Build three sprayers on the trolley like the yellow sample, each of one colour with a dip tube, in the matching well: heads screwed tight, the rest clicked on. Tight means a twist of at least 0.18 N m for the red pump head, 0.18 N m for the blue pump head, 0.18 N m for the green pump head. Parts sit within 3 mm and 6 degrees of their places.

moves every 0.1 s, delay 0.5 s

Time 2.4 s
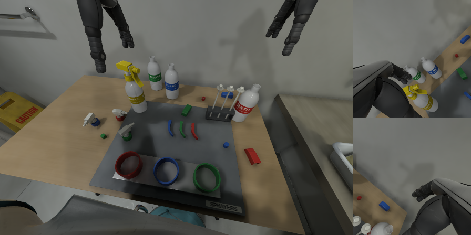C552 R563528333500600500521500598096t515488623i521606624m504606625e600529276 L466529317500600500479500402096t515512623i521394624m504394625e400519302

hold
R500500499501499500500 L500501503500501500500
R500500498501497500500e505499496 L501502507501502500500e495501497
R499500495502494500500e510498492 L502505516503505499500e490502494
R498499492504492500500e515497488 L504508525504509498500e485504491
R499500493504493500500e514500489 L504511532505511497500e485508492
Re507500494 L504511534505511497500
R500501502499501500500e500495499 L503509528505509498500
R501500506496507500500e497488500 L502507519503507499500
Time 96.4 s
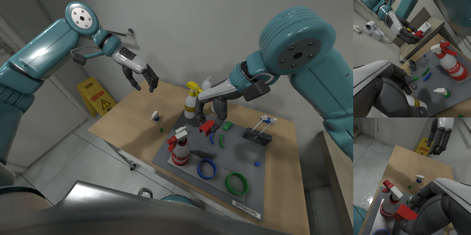C552 R518570298503594466437528572020t516529624i520564625m504563626e594553282 L470569339512599504404510525038t516479624i521427625m504427625e393548302

hold
hold
R502503500501504503500
R503506499501507505500
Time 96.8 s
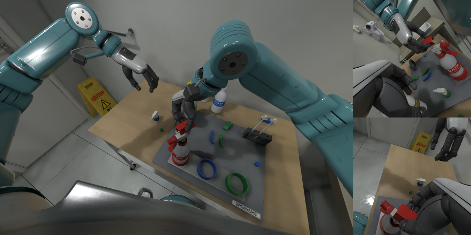C552 R503575302503593464444531577020t516529624i520564625m504563626e582553288 L470569339512599505404510525038t516479624i521427625m504427625e392548302

R503509499501506504500
R501509499
R501506498
R502502496
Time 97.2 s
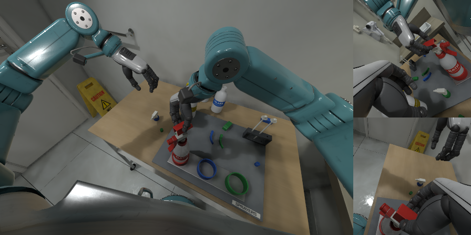C552 R502577302502593464445531577020t516529624i520564625m504563626e582553289 L470569339512599505404510525038t516479624i521427625m504427625e392548302

R503500496503500502500
R502500497507500504500
R501500497509500505500
R502501497509500505500
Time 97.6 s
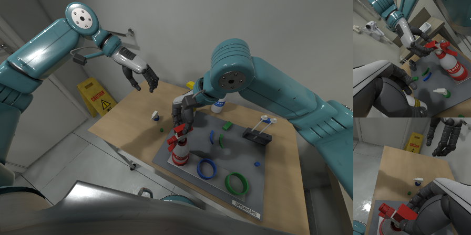C552 R503580302495594466449527582020t516529624i520564625m504563626e585556287 L470569339512599505404510525038t516479624i521427625m504427625e392548302

R502501497508500505500
R502501497508500505500
R501501497509500506500
R501502497508500505500
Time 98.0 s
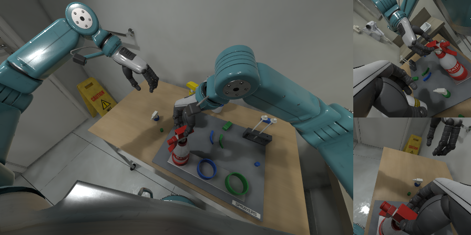C552 R504580301492595470448522583020t516529624i520564625m504563626e587558285 L470569339512599505404510525038t516479624i521427625m504427625e392548302

R500505499506500503500
R500508501503500502500
R499510501
R500510500
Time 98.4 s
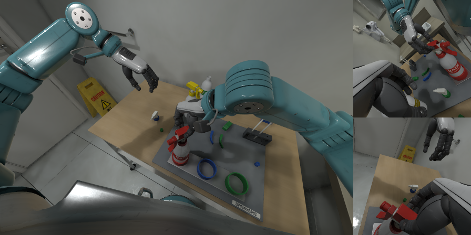C552 R504581300485597482447508585020t516529624i520564625m504563626e592561282 L470569339512599505404510525038t516479624i521427625m504427625e392548302

R500506500501500500500
hold
R500501500
R500499501t500518495i500487496m500492497
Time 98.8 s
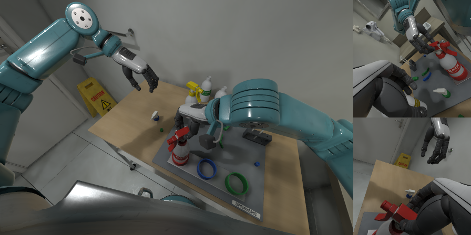C552 R504583300480598491447497585020t516529624i520564625m504563626e595564279 L470569339512599505404510525038t516479624i521427625m504427625e392548302

R500499501
hold
hold
hold
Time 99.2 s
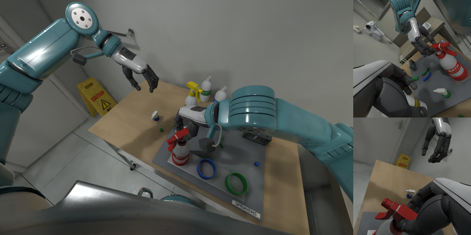C552 R504585300480598492447496585020t516529624i520564625m504563626e595566278 L470569339512599505404510525038t516479624i521427625m504427625e392548302

hold
Rt501510498i500494499m500496499
Rt501500500i500499500m500499500
R500498500t500499500i500501500m500501500
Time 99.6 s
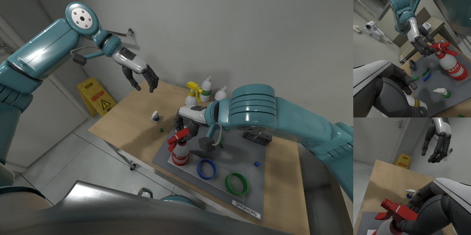C552 R504584300480598492447496585020t515529624i521563625m504563626e595565278 L470569339512599505404510525038t516479624i521427625m504427625e392548302

R500496500t500499500i500502500m500502500
R500488500t500499500i500502500m500503500
R502480502t500498500i500503500m500503500
R507471509500502499500t500492499i500508499m500508499
R512467517500503498500t500488499i500513499m500513499
R519467527500504498500t500488500i500512500m500513500
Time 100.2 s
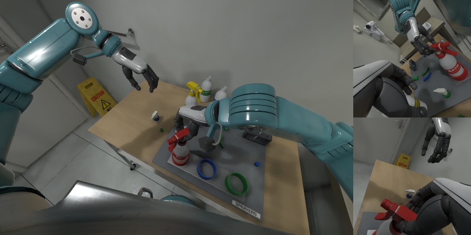C552 R504584300480598492447496585023t516526625i521565626m504564626e595565278 L470569339512599505404510525038t516479624i521427625m504427625e392548302

R525472535500505497500i500508500
R530482541501506497500t500497500
R532491544501507497500m500501500
R534497545501507497500
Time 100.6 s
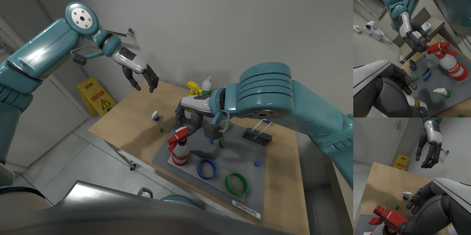C552 R506574302480598492449497586033t515522624i521570625m504570626e595561280 L470569339512599505404510525038t516479624i521427625m504427625e392548302

R534499546501507497500
R534500546501506497500
R534500546501506497500e502491500
R534500546501507497500
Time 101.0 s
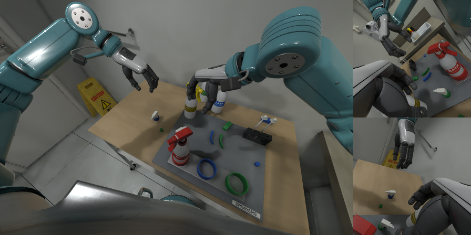C552 R517565317484598494455498589053t515513624i521580625m504581626e598552281 L470569339512599505404510525038t516479624i521427625m504427625e392548302

R534500547502507496500
R533501547502506496500
R533502546501506496500
R531506543501507497500
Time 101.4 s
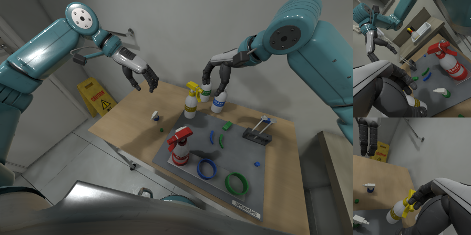C552 R531564336487599495463500593053t515513624i521580625m504581626e600550279 L470569339512599505404510525038t516479624i521427625m504427625e392548302

R528513540502507497500
R524526535502506496500
R520538530501506496500
R517545525501506497500
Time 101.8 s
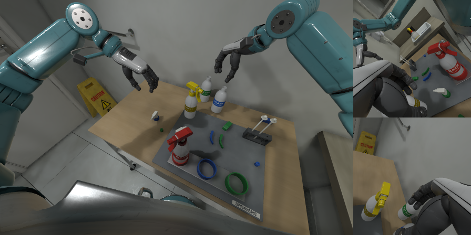C552 R546565355492600497472500596053t515513624i521580625m504581626e599546281 L470569339512599505404510525038t516479624i521427625m504427625e392548302

R515545522502506497500
R511534516502505497500
R506523510501503498500
R502511505
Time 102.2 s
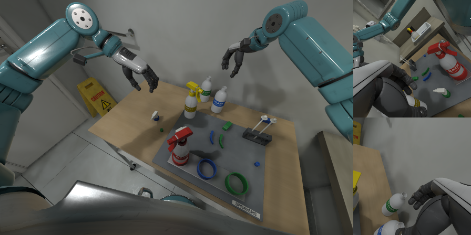C552 R558572371496600498481501598053t515513624i521580625m504581626e593545285 L470569339512599505404510525038t516479624i521427625m504427625e392548302

R500505502
hold
hold
hold
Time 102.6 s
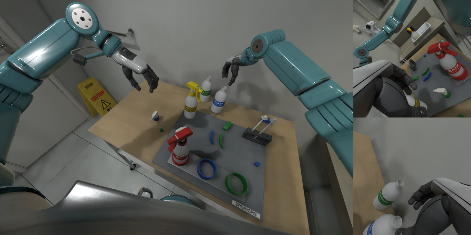C552 R564587379499600500488500599053t515513624i521580625m504581626e588550287 L470569339512599505404510525038t516479624i521427625m504427625e392548302

R500506500t500505500i500495500m500494499
R500513500
R500521499t500505500m500495500e502507498
R500525499t500504500i500496500m500495500
R500523500500501500500t500504500i500496500m500496500
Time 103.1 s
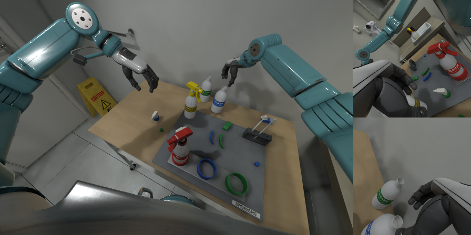C552 R564589380500600500488500599053t515513624i521580625m504581626e586551287 L470569339512599505404510525038t516479624i521427625m504427625e392548302

R499516500i500496500m500495500
R499508500t500504500i500496500m500495500
R500503500t499504500i500496500m500495500
Ri500496500m500495500
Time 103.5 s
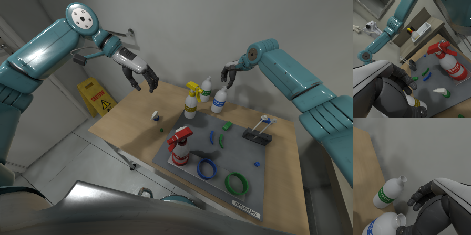C552 R564594380500600500488500599044t516517624i521576625m504576625e586553287 L470569339512599505404510525038t516479624i521427625m504427625e392548302

Rt500504500i500496500m500495500
Rt500504500i500496500m500495500
Rt500504500i500496500m500495500
Rt500504500i500496500m500495500
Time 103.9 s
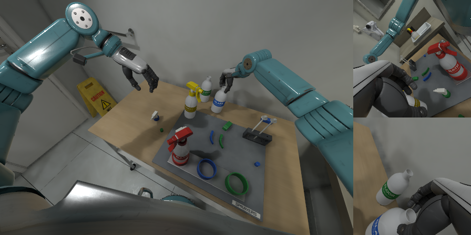C552 R564601380500600500489500599035t516521624i521572625m504570625e586556286 L470569339512599505404510525038t516479624i521427625m504427625e392548302

Rt500499500i500496500m501500500
Ri500496500m500501500
Rt500504499i500499500m500498499
Rt501512497i500496498m500495498
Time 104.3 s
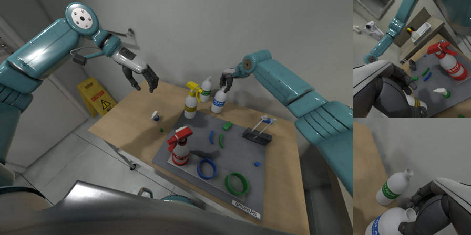C552 R564601380500600500489500599025t515526624i521567625m504564625e586556286 L470569339512599505404510525038t516479624i521427625m504427625e392548302

Rt501515497i499495498
Rt501514497i499493498m500495499
Rt501514497m500494498
R500499500i500492498
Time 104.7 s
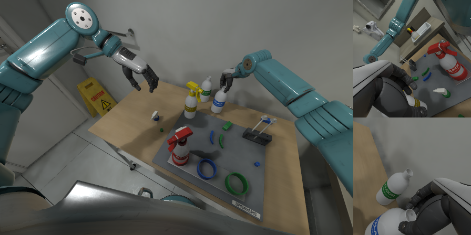C552 R564601380500600500489500599023t515525625i521563625m504563626e586556286 L470569339512599505404510525038t516479624i521427625m504427625e392548302

R500497500
R500494499500499500500t500513496
R499491498
R498487494500497500500
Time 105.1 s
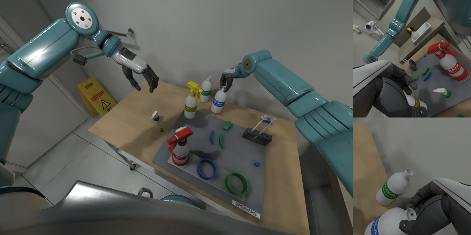C552 R564601380500600500489500599019t516529624i521563625m504562625e586556286 L470569339512599505404510525038t516479624i521427625m504427625e392548302

R497483490500495500500
R496480485500492500500
R493478480500489500500
R492477475500487500500i499491497m501493497
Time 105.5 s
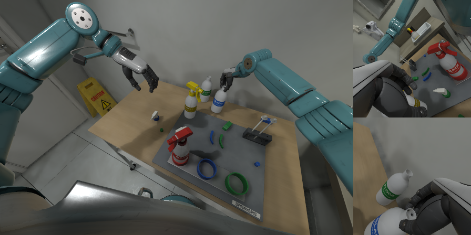C552 R564600380500600500489500599019t516529624i522563625m504562626e586556286 L470569339512599505404510525038t516479624i521427625m504427625e392548302

R490479469500485500500t500515496i499490497
R488482465499482500500t500517495i499489496m501492497
R487486461499481500500t500519494
R487489460499481501500i499489496e520500485
